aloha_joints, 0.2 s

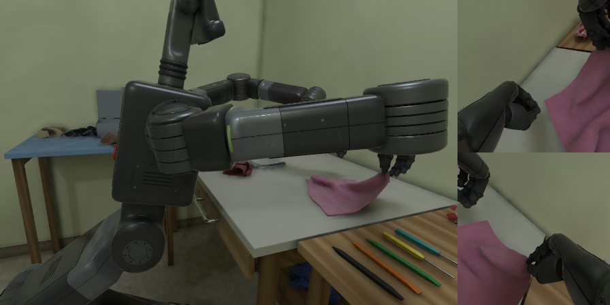R joints 113 31 -98 87 70 -61 52, 650 -103 914, 6 1 -100, 98 19 7, 0, tips 15 40 124, 23 52 126, 2 49 126, -12 47 121, -28 49 110. L joints 117 29 -107 86 73 -55 54, 654 101 903, 6 -1 -100, -98 19 -6, 0, tips 12 -49 120, 20 -50 124, 3 -53 124, -13 -56 122, -28 -58 110. Torso joints 173. Base. Camera 22 -654 1139, 27 93 -26, 96 -27 4
[2.049, 0.514, -1.864, 1.499, 1.279, -0.967, 0.943, 0.00, 0.012, -0.049, 0.120, 0.020, -0.050, 0.124, 0.003, -0.053, 0.124, -0.013, -0.056, 0.122, -0.028, -0.058, 0.110, 1.972, 0.546, -1.713, 1.515, 1.219, -1.066, 0.908, 0.00, 0.015, 0.040, 0.124, 0.023, 0.052, 0.126, 0.002, 0.049, 0.126, -0.012, 0.047, 0.121, -0.028, 0.049, 0.110, 0.173, 0.000, 0.000, 0.000]

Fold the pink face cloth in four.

[2.013, 0.489, -1.858, 1.452, 1.288, -0.928, 0.884, 0.31, 0.015, -0.023, 0.124, 0.021, -0.068, 0.126, 0.004, -0.070, 0.126, -0.012, -0.069, 0.122, -0.028, -0.071, 0.110, 1.973, 0.546, -1.713, 1.516, 1.219, -1.066, 0.909, 0.00, 0.019, 0.071, 0.108, 0.019, 0.032, 0.117, 0.005, 0.039, 0.121, -0.012, 0.047, 0.122, -0.028, 0.049, 0.110, 0.173, 0.000, 0.000, 0.000]
